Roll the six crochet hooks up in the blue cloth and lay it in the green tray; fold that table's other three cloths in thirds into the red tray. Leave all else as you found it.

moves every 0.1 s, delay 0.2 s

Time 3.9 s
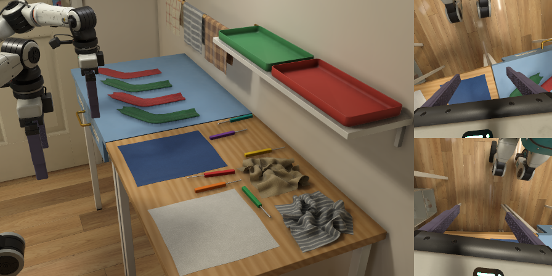C530 R405652481500600500471500596128e379597412 L416658567500600500471500596128e355601610

hold
B501500497
B502500488
B504500475
R500500499 L500500499 B507500463
B509500452
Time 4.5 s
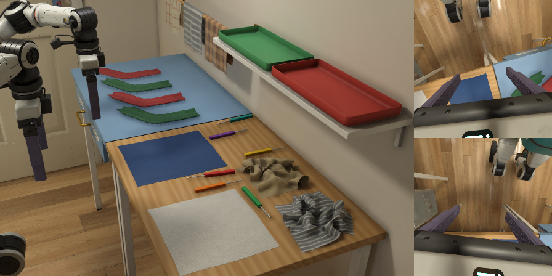C530 R405652478500600499474501597128e376597410 L418658563500600500474500597128e360601608

L501500499 B510499443
B511499436
R500500499 B512499431
B513499427
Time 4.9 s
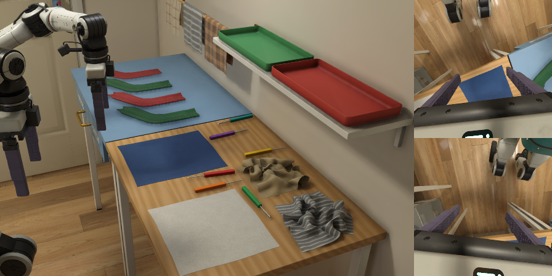C530 R401652461500600500491500600128e361598399 L429657542500600500491500600128e379601597

B514499425
L500500499 B513499426
R499500500 B512499429
R499500500 B512500434
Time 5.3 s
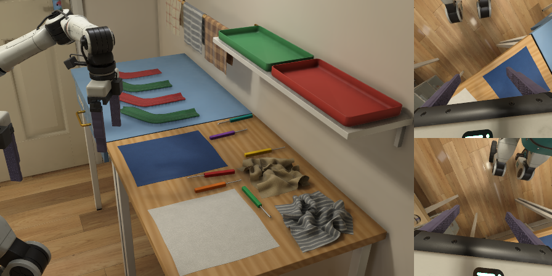C530 R392652440500600500514500599128e339598389 L438658513500600500514500599128e402601578

B511500441
B509500450
L500500501 B507499460
B505499471
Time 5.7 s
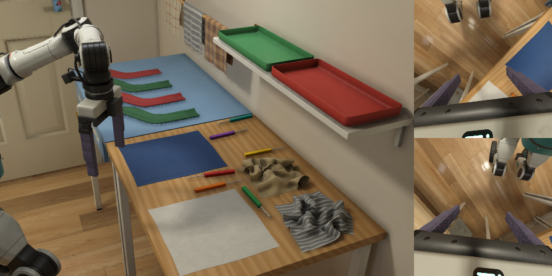C530 R382652425500600500532500595128e320598385 L441658489500600500532500595128e417601559

R501500501 B503500483
L500500502 B503500494
B511500500
L501500500 B526500501
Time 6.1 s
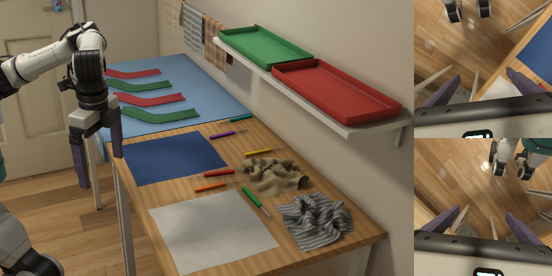C530 R378652421500600500538500593128e314598384 L440658481500600500538500593128e421601552

B541500500
B550500499
B553500499
B549500500
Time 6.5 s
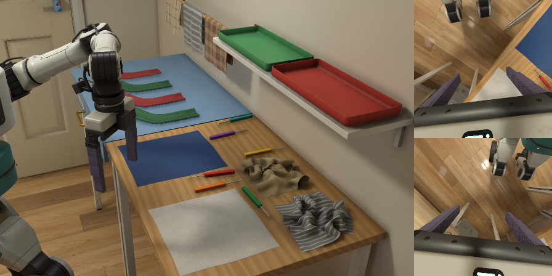C530 R393652415500600500538500593128e329598378 L455658475500600500538500593128e436601547

B540500500
B526500500
B510500501
B501500506
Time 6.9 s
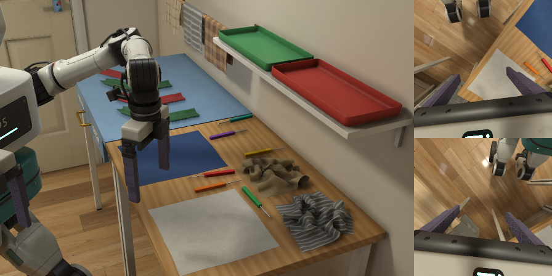C530 R410652408499600500538500593128e346598372 L473658468500600500538500593128e453601540

R499499501 B500500515
B504500526
B507500537
L501500501 B509501547
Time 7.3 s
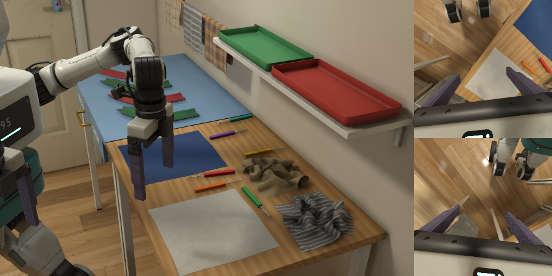C530 R415652411500600500534500594128e352597371 L474658473500600500534500594128e452601544

R501500501 B510501556
L500500501 B511501563
B512500569
L500500501 B513500573
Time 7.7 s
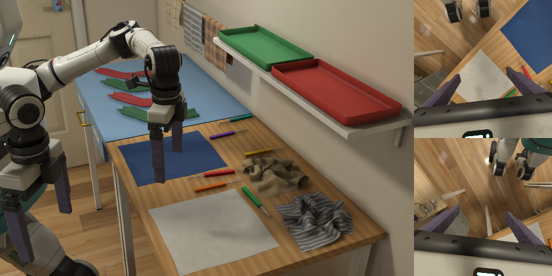C530 R433652422500600500517500598128e378597373 L481658494500600500517500598128e447601560

B513501575
B513501576
B513501576
B513501574
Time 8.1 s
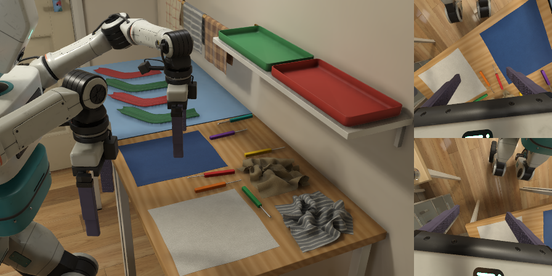C530 R454652442500600499494500600128e412597381 L485658523500600500494500600128e436601579

B512501569
B511501564
B510500557
L500500499 B509500549
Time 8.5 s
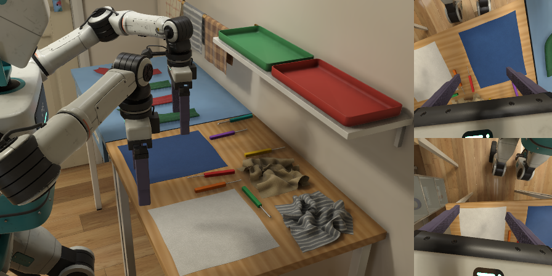C530 R470652465500600499473501596128e442597396 L482658550500600500473500596128e422601595

B507500540
B505500530
B503500519
R500500499 L500500499
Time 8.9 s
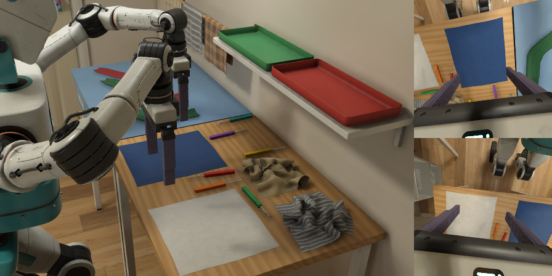C530 R476652479500600499461501592128e458597408 L477658565500600500461500592128e413601602

R500500498 L501500499
hold
L500500500
hold
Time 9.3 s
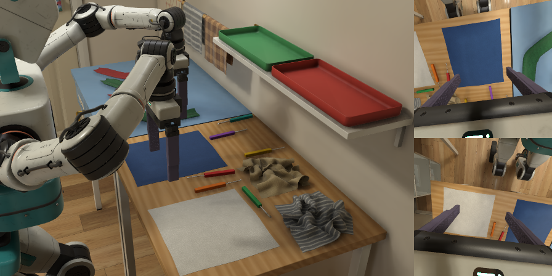C530 R477652480500600500460500591128e459598409 L477658566500600500460500591128e412601602

hold
hold
R505504508500501500487 L505503503501500498487
R511508518500502500473 L511506506502499495475
R515511525500503500500 L516509509502499495500
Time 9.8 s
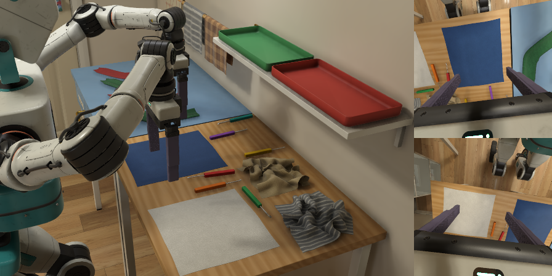C530 R478653481500600500460500592128e460597410 L478658567501600501460500591128e412601603

R517513529500503500474 L518510511502499495475
R520515533500503500500 L520512512503499494500
R522516537501503499487e514496536 L522513513503499494487
R523517539501502499500e513498539 L524513514502499495500
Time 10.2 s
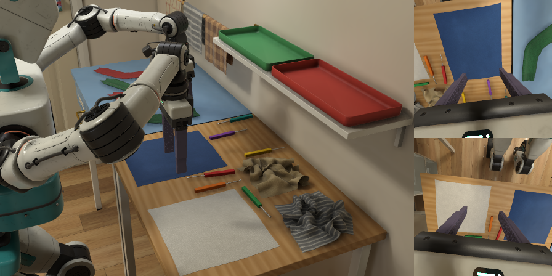C530 R485658494499600499464501593087e466596423 L486663572509599505458500591091e413603603

R524518540501502500486e514503541 L525514514502499495488
R525519540501503500500 L525515514503500494500
R524519538501503499487 L525514514503500494487
R522519536501502499500 L524514514502499494500
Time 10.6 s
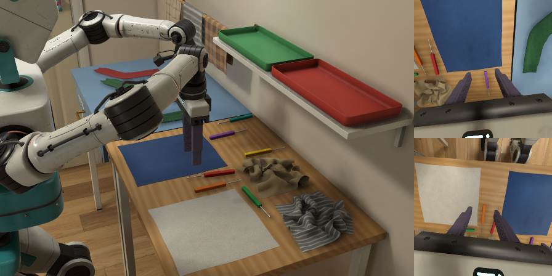C530 R495666512499600499468500595060e472597441 L496669578517598508457500590066e416607602

R521519532501502499487 L523515513503499494487
R519519527501503499500 L521515511503499494500
R516519522501503499500 L519515509502499494500
R511520514 L515517509
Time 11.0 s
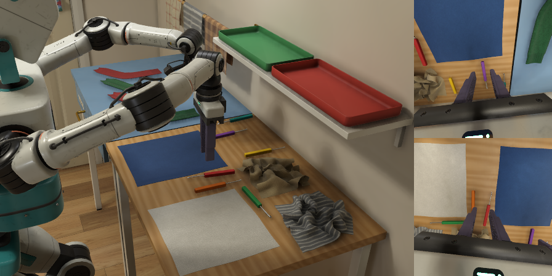C530 R504675526499600500472500596034e475603457 L506675584525596513456500590040e419612600

R507521506500500499497 L512519507501500499495
R506521502 L511519504
R505521502e502507503 L510519504500500499497
R503519502 L509517504
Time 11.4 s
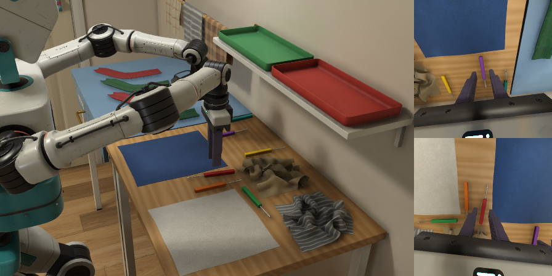C530 R508684530500600500473500596031e477609463 L512684587527595514455500590035e422617598

R502514502 L507514503
R502508501 L503508501
L501502501
hold
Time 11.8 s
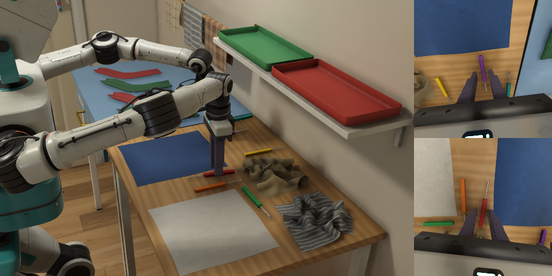C530 R509691531500600500473500596031e477611464 L515690588528595514455500589032e423621597

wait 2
L500500500
L500501500
R500502500 L500502500
R500504500 L499504500
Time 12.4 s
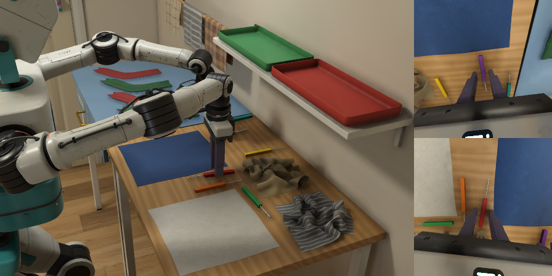C530 R509691531500600500473500596031e477611464 L515690589528595514455500589032e423621597

R499505500 L499505500
R499505500 L500505500
R500505500 L500505500
R500504500 L500504500
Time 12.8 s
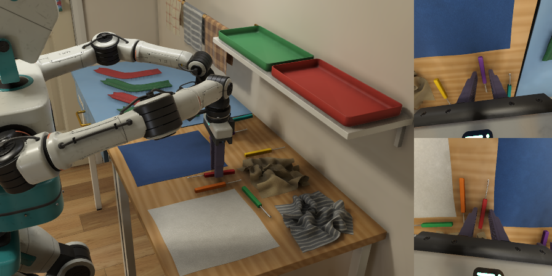C530 R509693531500600500473500596031e478612464 L515691589528595514455500589032e423622597

R500503500 L499503500
R500503500 L500502500
R500503500 L500502500
R500502500 L500503500
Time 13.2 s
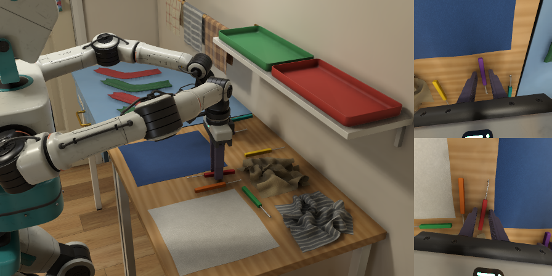C530 R509694531500600500473500596031e478613464 L515693589528595514455500589032e423623597

R500502500
R500502500 L500502500
R500503500 L500503500
R500504500
R500500500 L500501500
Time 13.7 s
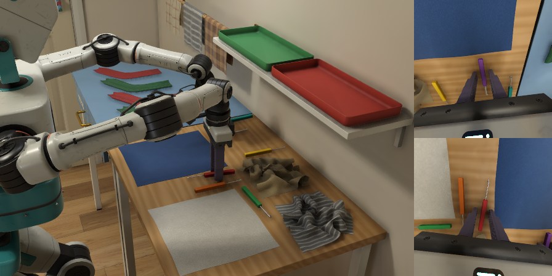C530 R509695531500600500473500596031e478613464 L515693589528595514455500589032e423623597

hold
hold
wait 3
R500500500500501500494 L501500500500500501494
L501500501
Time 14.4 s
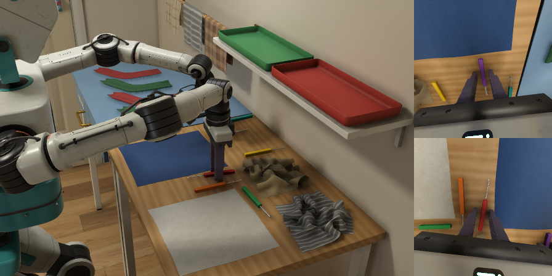C530 R509695531500600500473500596031e478613464 L515693589528595514455500589032e423623597

hold
R500499500500500500494 L500500500500500500494
L500500500500500500494
R500500500500500500494 L500500500500500500494
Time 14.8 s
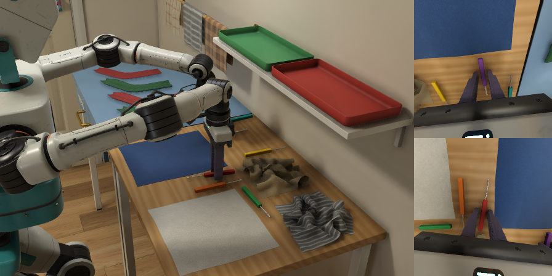C530 R509695531500600500474500596019e478613464 L515693589527595514455500589022e424623596

L500500500500500500494
R500500500500500500497 L500500500500500500494
hold
R500500500500500500496 L500500500500500500496
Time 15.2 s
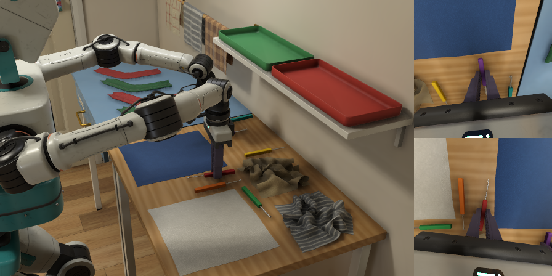C530 R509694531500600500474500596011e478613464 L515693589527595514455500589012e424623596

hold
R500500500500500500497 L500500500500500500497
R500500500500500500497 L500500500500500500497
R500500500500500500497 L500500500500500500497
R500500500500500500497 L500500500500500500497
R500500500500500500497
R500500500500500500497 L500500500500500500497
hold
R500500500500500500497
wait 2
R500495501500504500500 L498493501500499499500
R499489501501507500500 L496485502500497499500
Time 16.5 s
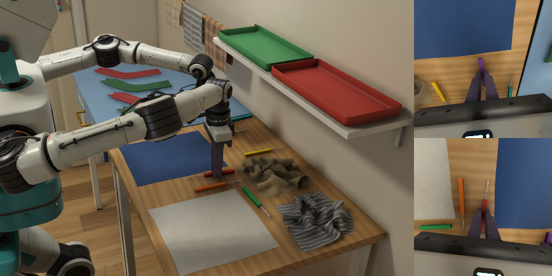C530 R509694531500600500474500596010e478613464 L515694589527595514455500589010e424623596

R498485501501508500500 L494482504500497500500
R498486501500509500500 L492483505500497500500
R497491505500512500500 L488488509499496500500
R495496507500514500500 L484493516499496500500
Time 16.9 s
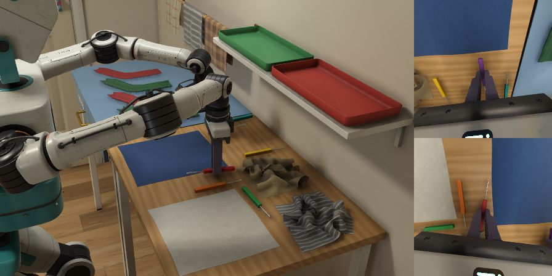C530 R509690531500600501484499599010e477610464 L513687590527595515452500588010e421619599

R494497508500515500500 L480497521500496500500
R493497510500516501500 L478497524500496500500
R492498511500515501500 L476496526500496500500
R492498512500515500500 L475497528500496501500
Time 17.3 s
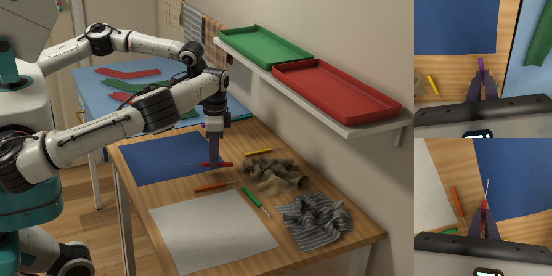C530 R506687534500600501506499600010e476609467 L505684597527595516447501585010e414616609

R492498513500515500500 L476498528500496501500
R491498513500515500500 L476498527500496501497
R491499514500516500500 L477498526500496501500
R491498514500516500500e494495513 L479498524500496500500
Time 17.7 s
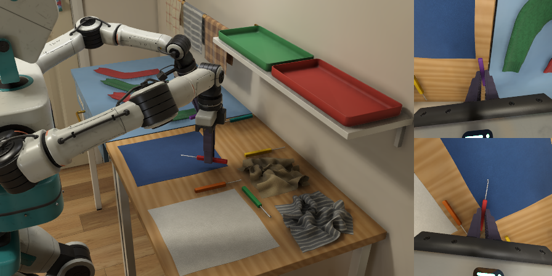C530 R502686540500600500529500596010e474608471 L494683609526595518442501581010e403615619

R490499514500515500500e494495513 L483498520500495500500
R490498514500515500500e494497512 L487499515500496501500
R490498514501515500500e495497512 L493500508500498501500
R491499515501515500500 L497500503
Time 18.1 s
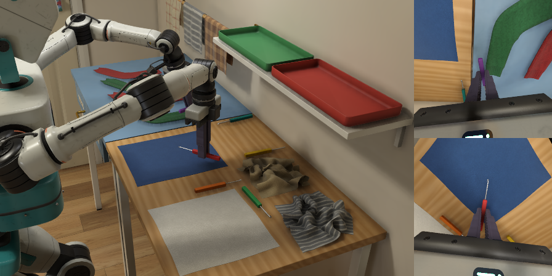C530 R498686546500600500551500586010e472606477 L486682619525595519436501577010e396614624

R491499514500515500500
R491500513500515500500
R492499513500515500500
R492499512500515500500
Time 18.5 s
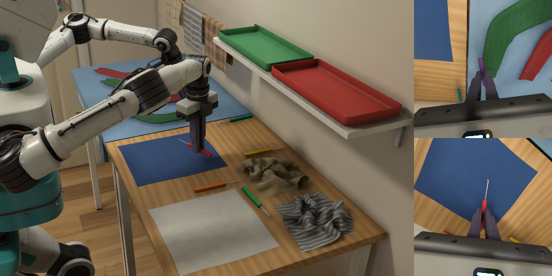C530 R494685552500600500570500571010e469605483 L484682620524595520436500576010e395614624

R492503511500513500500
R493506511501510500500
R493509511501508500500
R494510510500509500500
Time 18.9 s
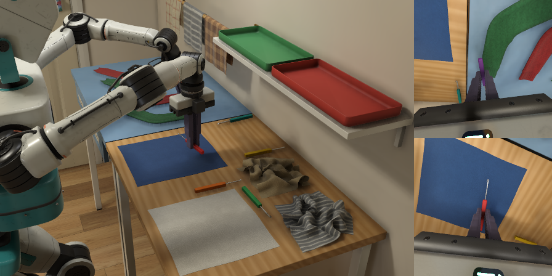C530 R490686557500600500584500555010e467606487 L484682620524595520436500576010e395614624

R494510508500509500500
R496510507500508500500
R497508504500505500500
R499506501
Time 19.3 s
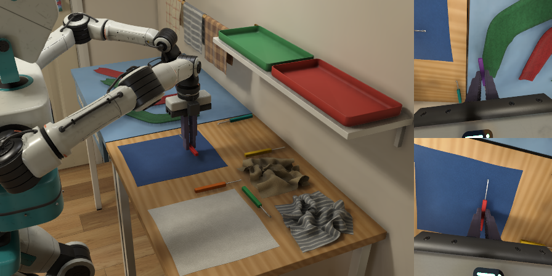C530 R487690561500600500590500543010e465609491 L484682620524595520436500576010e395614624

R500504500
R501504500
R500503500
R500502500
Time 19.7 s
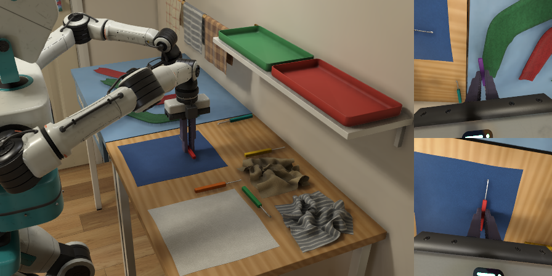C530 R487693562500600500592500540010e465610492 L484682620524595520436500576010e395614624

R500501500
hold
hold
R500501500500500500510
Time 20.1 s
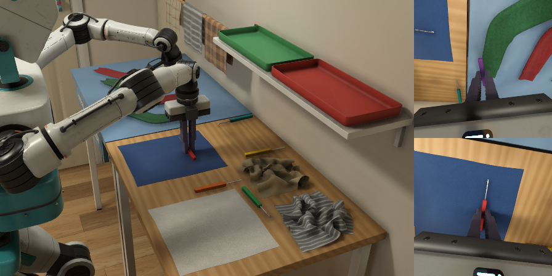C530 R487694562500600500591499540010e466610492 L484682620524595520436500576010e395614624

hold
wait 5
R500500499
R500497499
R500491499
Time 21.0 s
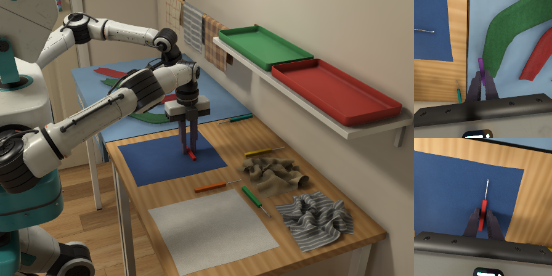C530 R487694562500600500591499540020e466610492 L484682620524595520436500576010e395614624

R501487499500500500503
R501485498
R505488494
R509493486
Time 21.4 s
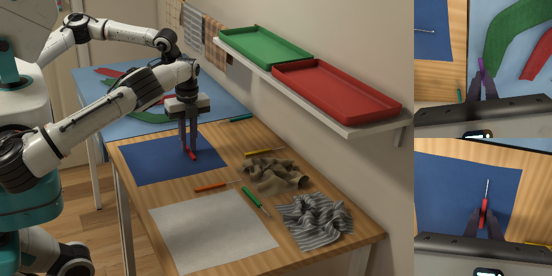C530 R487690562500600500591499540020e465608491 L484682620524595520436500576010e395614624

R514497479500499501503e506493484 L500500497500496500500
R519498475e508494481 L500500492500490500500
R521498472 L500500487500487500500
R523498468500499500500 L499500483500485500500
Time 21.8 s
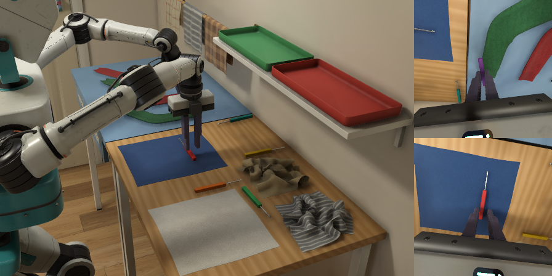C530 R492687555500600501591500541023e468605484 L484682619523595521432501573010e397614623

R525498465 L499501480500485500500
R527498464 L499500479500485500500
R527498463499499500500 L498500477500486500500e515493485
R527498462 L498501475500486500500e514493484
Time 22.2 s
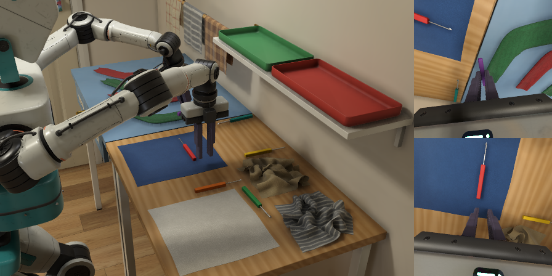C530 R503686540500600501591500542023e473604471 L484682612518595525417501556010e402612619

R527499463 L498501473500485500500
R527499464 L499501472500485501500
R526499465499499500500 L499500472499486500500
R524499467 L498501472499486500500
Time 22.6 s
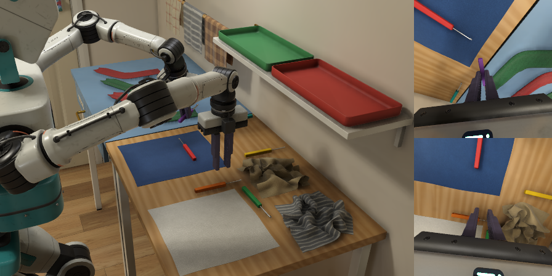C530 R515685524500600500590500543023e476606460 L483683600511595529407500536010e409610611

R522499470 L498501471500485500500
R520500474500499500500 L498501471500485500500
R516502480 L498501472500486500500
R511505486 L498502473500486500500
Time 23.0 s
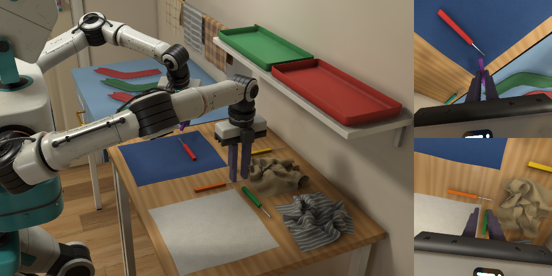C530 R526685510500600500590500544023e477608454 L483683587505595531401500514010e416609603

R508508490 L498502473500485500500
R508511492 L499501474500485500500
R507512493 L499501476499486500500
R505510494 L499501478499486500500
